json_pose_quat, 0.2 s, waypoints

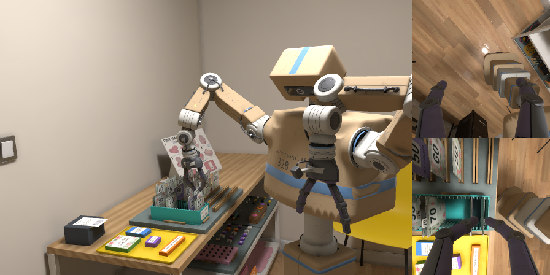R 234 -463 164, -18 -6 -98, -62 79 7, 11, tips 0 -14 145, 0 14 146. L 287 292 295, 0 0 -100, 0 -100 0, 126, tips 0 75 146, 0 -74 147. Base. Camera 941 928 659, -47 -86 -18, -87 49 -5
{"right": {"position": [0.234, -0.463, 0.164], "rotation": [0.098, 0.327, -0.940, -0.001], "gripper": 0.011, "thumb": [0.000, -0.014, 0.145], "index": [0.000, 0.014, 0.146]}, "left": {"position": [0.287, 0.292, 0.295], "rotation": [0.001, 1.000, 0.000, -0.002], "gripper": 0.126, "thumb": [0.000, 0.075, 0.146], "index": [0.000, -0.074, 0.147]}, "base": [0.000, 0.000, 0.000]}

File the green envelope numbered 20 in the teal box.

{"right": {"position": [0.209, -0.504, 0.172], "rotation": [0.100, 0.327, -0.940, 0.000], "gripper": 0.014, "thumb": [0.000, -0.015, 0.145], "index": [0.000, 0.015, 0.147]}, "left": {"rotation": [0.001, 1.000, 0.000, -0.001]}}
